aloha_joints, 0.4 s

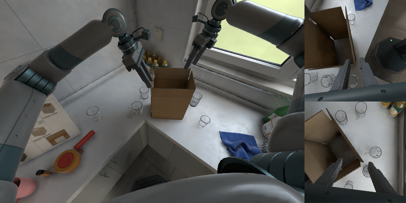R joints 102 60 -88 101 100 -89 12, 614 -365 360, 14 16 -98, 49 -87 -7, 75. L joints 84 12 -65 99 96 -91 -24, 528 -106 359, -12 -39 -91, -94 35 -2, 29. Torso joints 780. Base. Head -14 50. Camera 131 -20 701, 62 -15 -77, -24 -97 0
[1.462, 0.212, -1.143, 1.724, 1.677, -1.594, -0.419, 0.23, 1.776, 1.055, -1.530, 1.758, 1.738, -1.557, 0.211, 0.58, 0.780, 0.000, 0.000, 0.000, -0.243, 0.872]

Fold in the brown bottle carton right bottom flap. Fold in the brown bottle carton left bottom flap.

[1.382, 0.247, -1.045, 1.415, 1.776, -1.539, -0.765, 0.00, 1.827, 0.995, -1.586, 1.788, 1.745, -1.706, 1.072, 0.56, 0.782, 0.000, 0.000, 0.000, -0.243, 0.872]
